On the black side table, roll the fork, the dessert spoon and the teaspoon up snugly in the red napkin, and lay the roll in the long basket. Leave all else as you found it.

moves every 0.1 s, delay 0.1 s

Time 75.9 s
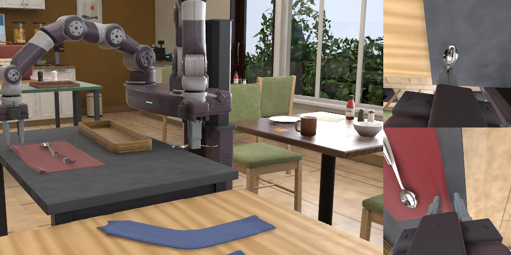C510 R348581639500600500415499447035e392485676 L499572582501600499465501594005e498449607

L437500523501524502500
L437500524501524502500
L436500524501524502500
L436499524501524502500
L436499524501524502500
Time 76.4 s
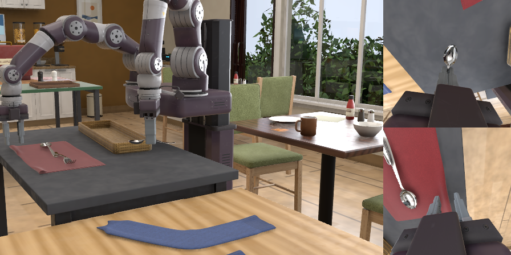C510 R348581639500600500415499447035e392485676 L466572592502600499507501600005e478449614

L436499524501524502500
L437500524501524502500
L437500524501524501500
L437500524501524501500
L437500524501524501500
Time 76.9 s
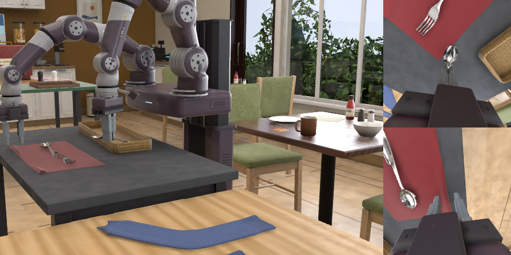C510 R348581639500600500415499447035e392485676 L433572603501600499549500587005e460452622

L437500524501524501500
L437500524501524502500
L440502523501524502500
L452510518501519501500
L467519512501512501500
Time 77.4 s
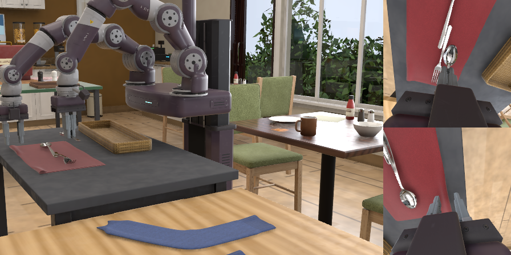C510 R348581639500600500415499447035e392485676 L401572615501600499581499559005e443461629

L483521507500506501500
L495518503
L500510501
hold
hold
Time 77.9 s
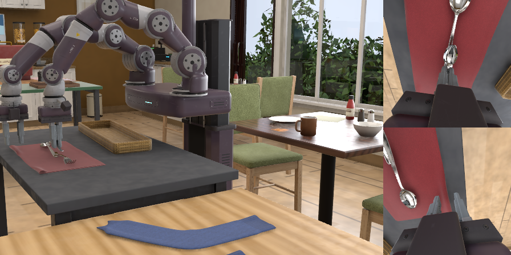C510 R348581639500600500415499447035e392485676 L391581618501600500587499549005e435471630

hold
hold
hold
L502499500
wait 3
L501506500501500501500
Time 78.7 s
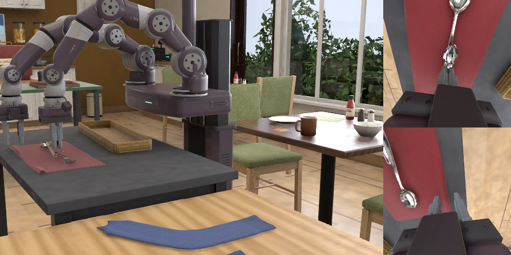C510 R348581639500600500415499447035e392485676 L392581618501600500587500549005e435471630

L501513501
L501514501
L501510501500500501500
hold
L501500500500500501510
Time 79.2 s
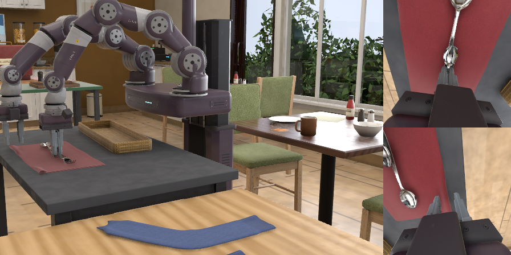C510 R348582639500600500415500447035e392485676 L392587618499600501587500549005e433474629

L501499501500501500508
hold
L501500500500500500500
hold
hold
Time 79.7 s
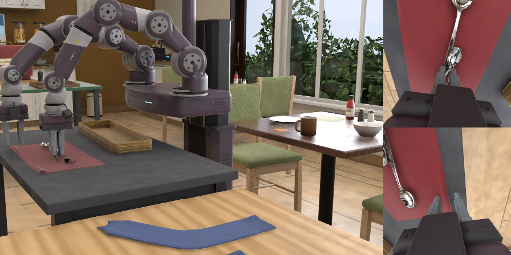C510 R348581639500600500415499447035e392485676 L392587618499600501587500548013e433474629

L501499501
hold
hold
hold
L501486500
L500474495500500500521
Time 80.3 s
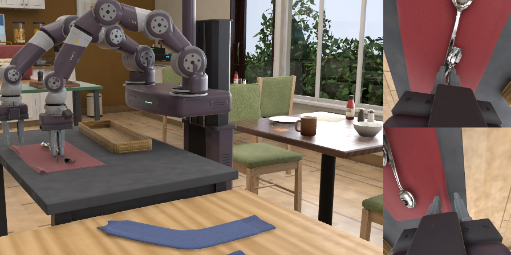C510 R348581639500600500415499447035e392485676 L392587618499600501587500549013e433474629

L497474476500499500500
L493481455500498500500
L491490441500497499500
L490497439499497499500
L492504444499497500500
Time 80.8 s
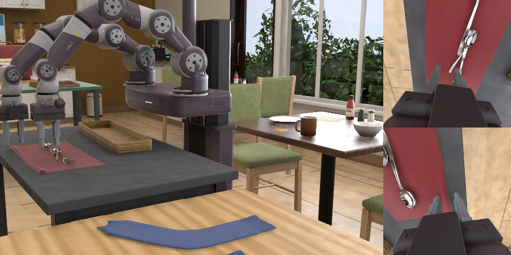C510 R348581639500600499415499447035e392485676 L389577602500600501586500551034e436472621

L494509454499497500500
L497513472
L499514490
L499509500
L500503501
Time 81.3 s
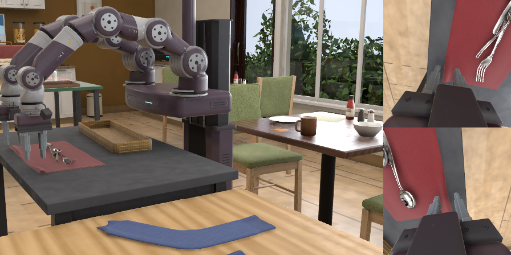C510 R348581639500600500415499447035e392485677 L386582582501600501584499554034e434483610

L501500501
hold
hold
hold
R501503501 L501503501
R501509501 L500509501
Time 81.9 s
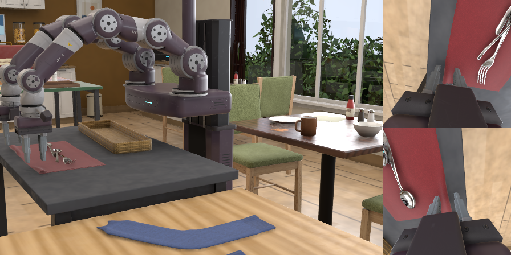C510 R348581639500600500415499447035e392485676 L386583582500600500584500554034e434483610

R500514501 L500514501
R500516501 L499515500
R501513502 L500512500
R501507501500500500500 L501506501
R502505501 L501504501
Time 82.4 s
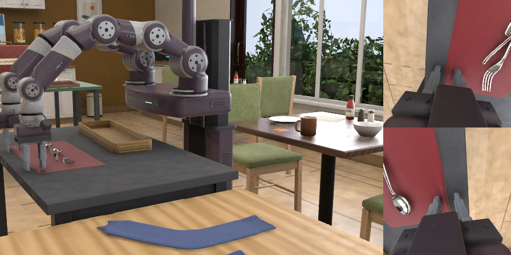C510 R348588639500600500415500447035e391489676 L385589582500600500584500554034e433488609

R501504501 L501503501
R501503501
L501503501500500501500
R502502502500500500493 L502502501500500501493
R504502503 L503502502
